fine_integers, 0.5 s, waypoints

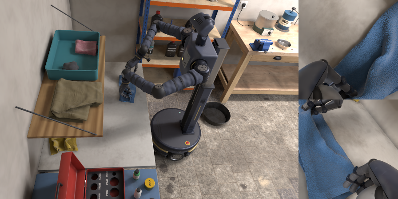R 497 -132 865, 0 0 -100, 86 51 0, 29, tips 15 25 124, 21 69 126, 4 69 125, -13 70 121, -27 72 109. L 533 107 857, -58 8 -81, -80 12 59, 3, tips 15 -33 126, 23 -50 125, 4 -51 126, -12 -47 122, -28 -50 110. Base. Camera 673 1385 2204, -16 -66 -73, -99 9 13
49717,-13224,86536,-15486,-27332,8,2948,1529,2476,12402,2104,6900,12555,351,6947,12502,-1270,6991,12135,-2745,7186,10894,53284,10708,85700,17373,-20088,-6461,265,1517,-3273,12606,2256,-4983,12546,364,-5092,12601,-1221,-4697,12198,-2803,-4958,10962,0,0,0

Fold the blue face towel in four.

49663,-13275,86507,-15487,-27333,8,2965,1489,2543,12463,2052,6931,12489,354,6955,12499,-1267,6997,12132,-2737,7193,10891,53258,10706,85742,17433,-20100,-6546,3666,1480,-2024,12371,2054,-7207,12461,365,-7138,12436,-1264,-7187,12196,-2827,-7380,10982,-31,0,-1
